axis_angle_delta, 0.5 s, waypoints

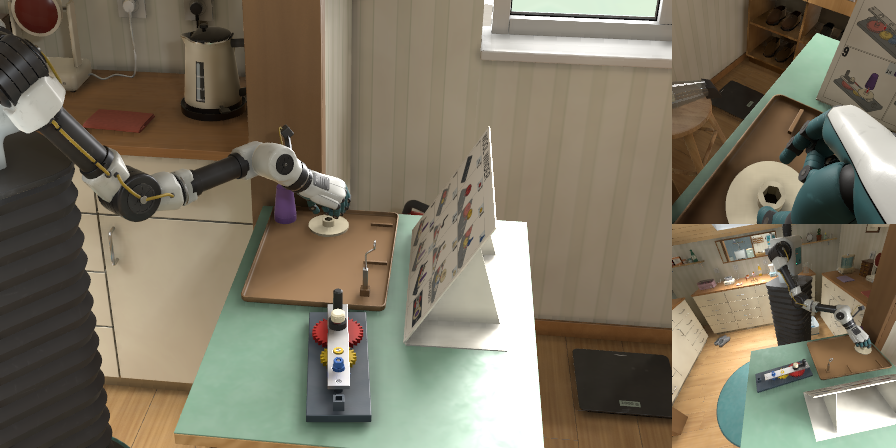R 645 -294 52, 33 29 -90, 72 -70 3, 27, tips 15 18 124, 15 76 125, 6 44 74, -10 40 66, -22 39 60. Base. Camera -684 -1694 1130, 60 62 -50, 72 -69 0

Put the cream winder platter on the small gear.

position: 0.0 -0.1 -2.6; gripper: 2.1; thumb: 0.0 0.5 0.0; index: 0.0 -0.6 0.0; middle: 0.0 0.0 0.0; ring: 0.0 0.0 0.0; little: 0.0 0.0 0.0
base: 0.0 0.0 0.0
